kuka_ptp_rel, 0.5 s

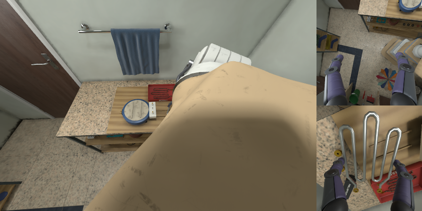R joints 9 -7 94 98 -31 -93 -70, 131 -529 99, 11 2 -99, 99 13 11, 121, tips 0 -69 148, 0 69 148. L joints 16 136 27 143 -43 37 -139, 301 276 590, 38 -19 -90, -71 -69 -15, 126, tips 0 75 146, 0 -74 147. Torso joints 707. Base. Head -63 55. Camera 69 -64 787, 25 -51 -82, -89 -46 1

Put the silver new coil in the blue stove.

R: PTP_REL {A1 -8.39, A2 -0.78, A3 -26.66, A4 11.03, A5 22.28, A6 -8.27, A7 56.05}
R: GRIP(106.7)
